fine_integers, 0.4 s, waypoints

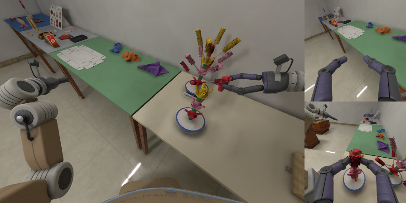R 404 -322 341, 51 76 -41, 83 -56 0, 22, tips 0 -20 146, 0 19 146. L 565 378 295, 88 18 -44, 15 -98 -10, 41, tips 0 29 146, 0 -28 147. Base. Head -6 49. Camera 98 -10 623, 66 -7 -75, -10 -99 0
40366,-32223,34121,-20135,-10663,-13044,2190,0,-1956,14626,0,1894,14623,56451,37832,29472,-25340,-1086,-15576,4098,0,2920,14599,0,-2839,14678,0,0,0,-1003,8489

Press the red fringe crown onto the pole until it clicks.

43612,-27927,35721,-18405,-12393,-11937,733,0,-1099,14301,0,552,14205,56459,37845,29404,-25388,-1107,-15575,4106,0,2880,14648,0,-2891,14696,53,6,-9,-1018,8500
